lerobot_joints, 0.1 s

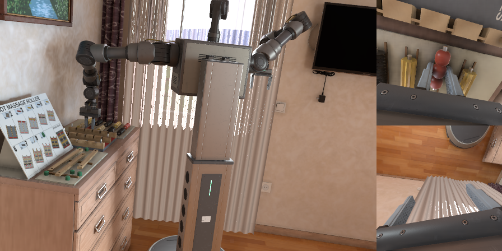R joints -12 132 2 133 -52 21 146, 344 -451 347, 0 0 -100, 0 100 0, 110. L joints 80 70 -122 88 -50 -2 88, 384 577 26, -3 1 -100, 35 94 0, 26. Torso joints 890. Base. Camera -1693 612 601, 93 -28 -24, -26 -96 11
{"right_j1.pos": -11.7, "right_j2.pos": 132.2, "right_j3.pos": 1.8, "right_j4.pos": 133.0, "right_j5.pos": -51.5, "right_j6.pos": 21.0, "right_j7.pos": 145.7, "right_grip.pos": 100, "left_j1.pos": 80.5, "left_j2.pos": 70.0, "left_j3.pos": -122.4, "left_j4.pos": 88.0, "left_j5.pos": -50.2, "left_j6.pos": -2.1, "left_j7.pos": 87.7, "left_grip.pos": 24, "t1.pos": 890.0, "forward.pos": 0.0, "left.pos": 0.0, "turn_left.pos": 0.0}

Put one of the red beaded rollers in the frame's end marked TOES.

{"right_j1.pos": -11.5, "right_j2.pos": 132.1, "right_j3.pos": 1.6, "right_j4.pos": 133.1, "right_j5.pos": -51.6, "right_j6.pos": 21.0, "right_j7.pos": 145.6, "right_grip.pos": 100, "left_j1.pos": 84.3, "left_j2.pos": 72.9, "left_j3.pos": -121.2, "left_j4.pos": 91.4, "left_j5.pos": -54.9, "left_j6.pos": -2.7, "left_j7.pos": 87.6, "left_grip.pos": 0, "t1.pos": 890.1, "forward.pos": 0.1, "left.pos": 0.0, "turn_left.pos": 0.0}
